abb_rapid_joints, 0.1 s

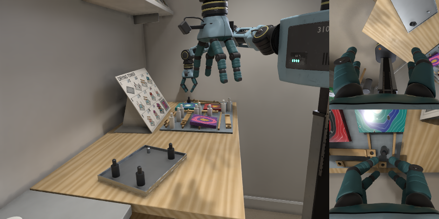R joints 44 104 -80 49 122 -71 -23, 181 -776 105, 0 0 -100, 81 -59 0, 19, tips 18 -18 131, 19 17 131, -19 18 131, -19 -18 131. L joints 107 17 -88 77 -76 101 -29, 497 39 303, 0 0 -100, 0 -100 0, 112, tips 19 66 131, 19 -66 131, -19 -66 131, -19 66 131. Torso joints 711. Base. Camera 803 529 372, -31 -91 -26, -94 34 -6
T_ROB_R: MoveAbsJ [43.8,103.6,-79.6,49.0,121.5,-71.2,-22.9], vmax, fine, tool0;
T_ROB_R: g_MoveTo 19.3;
T_ROB_R: Set_thumb [18.3,-18.1,131.2];
T_ROB_R: Set_index [18.6,17.4,130.8];
T_ROB_R: Set_middle [-18.6,17.7,130.8];
T_ROB_R: Set_ring [-18.6,-17.9,130.8];
T_ROB_L: MoveAbsJ [107.0,17.1,-87.5,76.5,-75.7,100.9,-28.9], vmax, fine, tool0;
T_ROB_L: g_MoveTo 111.7;
T_ROB_L: Set_thumb [18.6,66.1,131.0];
T_ROB_L: Set_index [18.6,-66.1,131.0];
T_ROB_L: Set_middle [-18.6,-66.1,131.0];
T_ROB_L: Set_ring [-18.6,66.1,131.0];
Set_torso [711.2];
Set_base [0.0,0.0,0.0];

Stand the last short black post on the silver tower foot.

T_ROB_R: MoveAbsJ [43.8,102.3,-80.9,47.5,122.4,-70.5,-23.7], vmax, fine, tool0;
T_ROB_R: g_MoveTo 19.8;
T_ROB_R: Set_thumb [18.3,-18.3,131.2];
T_ROB_R: Set_index [18.6,17.7,130.9];
T_ROB_R: Set_middle [-18.6,18.0,130.9];
T_ROB_R: Set_ring [-18.6,-18.4,130.8];
T_ROB_L: MoveAbsJ [107.0,16.9,-87.5,76.3,-75.7,100.9,-28.9], vmax, fine, tool0;
Set_base [0.0,0.3,0.0];
